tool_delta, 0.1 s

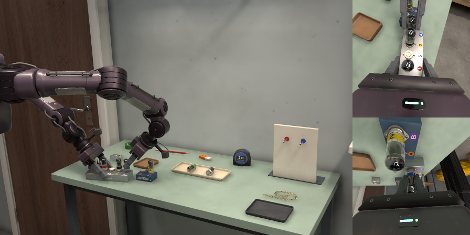R -218 587 1510, -65 74 17, -26 0 -97, 20. L -303 623 1524, 62 76 -16, -25 0 -97, 60. Camera 1489, -1 26 97, 100 5 0

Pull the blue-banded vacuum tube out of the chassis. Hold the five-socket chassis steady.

R499500499500500500480 L493500508500499500490
